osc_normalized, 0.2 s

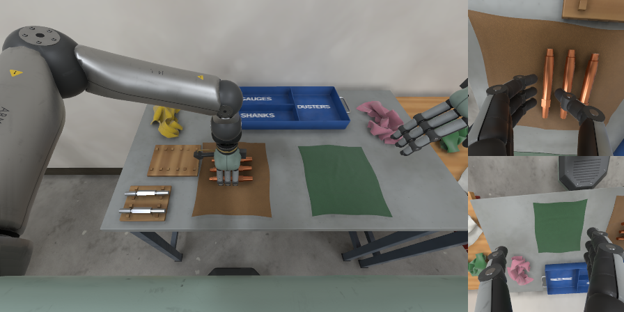R 405 -445 288, 0 0 -100, 0 100 0, 126, tips 0 -75 145, 23 74 147, 0 74 147, -23 74 147. L 464 17 46, -1 0 -100, 100 -2 -1, 28, tips 0 24 145, 23 -22 146, 0 -22 146, -23 -22 146. Base. Head 0 54. Camera 127 -2 625, 58 0 -81, 0 -100 0

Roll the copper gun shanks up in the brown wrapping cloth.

[0.000, 0.000, 0.000, 0.000, 0.000, 0.000, -1.00, 0.000, 0.000, 0.000, 0.000, 0.000, 0.000, 0.000, 0.000, 0.000, 0.000, 0.000, 0.000, 0.006, -0.001, 0.014, 0.000, -0.001, 0.013, 0.47, 0.000, 0.007, 0.000, 0.000, -0.008, 0.000, 0.000, -0.007, 0.000, 0.000, -0.010, 0.000, 0.000, 0.000, 0.000, 0.000, 0.000]
